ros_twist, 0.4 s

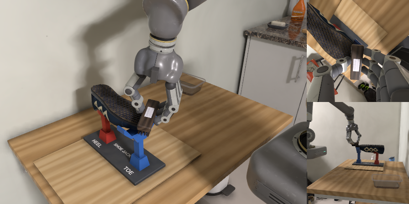R 395 251 224, 18 2 -98, -73 -67 -15, 28, tips 0 -30 175, 30 22 178, 0 21 178, -30 20 178. Base. Camera -94 613 588, 70 -52 -49, -60 -80 -1

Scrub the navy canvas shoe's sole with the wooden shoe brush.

twist: {linear: {x: 0.267, y: 0.045, z: 0.022}, angular: {x: -0.03, y: 0.27, z: -0.02}}
gripper: {position: 0.013}
thumb: {thumb_x: 0.000, thumb_y: 0.000, thumb_z: 0.000}
index: {index_x: 0.000, index_y: 0.000, index_z: 0.000}
middle: {middle_x: 0.000, middle_y: 0.000, middle_z: 0.000}
ring: {ring_x: 0.000, ring_y: 0.000, ring_z: 0.000}
cmd_vel: {linear: {x: 0.000, y: 0.000}, angular: {z: 0.000}}
